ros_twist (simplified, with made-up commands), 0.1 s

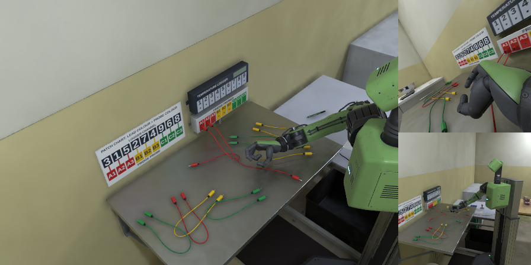R 427 -186 67, 40 84 -35, 90 -30 32, 9, tips 17 30 106, 18 64 108, 6 44 74, -10 40 66. Base. Camera 399 747 1030, 18 -74 -65, -98 -17 -8

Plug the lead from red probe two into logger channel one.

twist: {linear: {x: -0.079, y: -0.021, z: 0.003}, angular: {x: -0.48, y: -0.12, z: 0.96}}
gripper: {position: 0.009}
thumb: {thumb_x: 0.000, thumb_y: 0.000, thumb_z: 0.000}
index: {index_x: 0.000, index_y: 0.000, index_z: 0.000}
middle: {middle_x: 0.000, middle_y: 0.000, middle_z: 0.000}
ring: {ring_x: 0.000, ring_y: 0.000, ring_z: 0.000}
cmd_vel: {linear: {x: 0.000, y: 0.000}, angular: {z: 0.00}}
